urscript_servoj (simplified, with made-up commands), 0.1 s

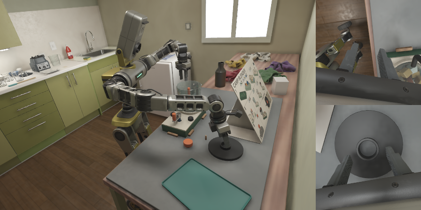R joints 95 33 -104 50 -78 70 -7, 637 -285 1014, 22 10 -97, 39 -92 0, 67. L joints 117 56 -98 121 -70 94 -61, 351 204 1128, 0 0 -100, 80 -60 0, 39. Torso joints 474. Base. Camera 620 -995 1589, -34 82 -47, 94 32 -12
right: servoj([1.6507, 0.5733, -1.8123, 0.8786, -1.3591, 1.2202, -0.1218])
right: rq_move(100)
left: servoj([2.0382, 0.9728, -1.7102, 2.1189, -1.2142, 1.6491, -1.0681])
left: rq_move(165)
set_torso([0.474])
set_base([0.000, 0.000, 0.0000])

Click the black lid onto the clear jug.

right: servoj([1.6413, 0.5692, -1.8131, 0.8744, -1.3608, 1.2118, -0.1226])
set_base([0.000, 0.000, 0.0002])
